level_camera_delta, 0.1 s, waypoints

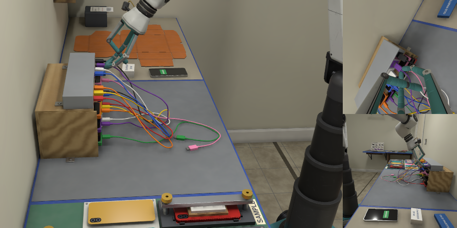R -182 561 1273, -58 81 -7, 80 59 10, 39, tips 0 53 154, 7 10 201, -8 10 201. Base. Camera 1596, 3 50 86, 100 -5 0

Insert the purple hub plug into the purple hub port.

R491498499500500501485t500500500i489486494m511485495 B501500500
